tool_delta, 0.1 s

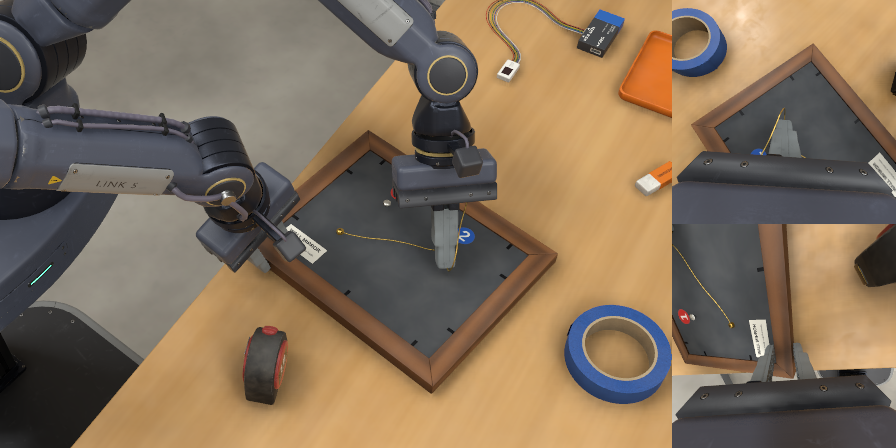R -73 931 678, 20 96 21, -64 29 -71, 26. L 131 915 660, 6 87 -50, -99 0 -12, 0. Camera 954, 0 79 61, 100 0 0

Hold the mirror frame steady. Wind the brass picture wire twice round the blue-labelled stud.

R500501505500500501474 L503487502500500500500
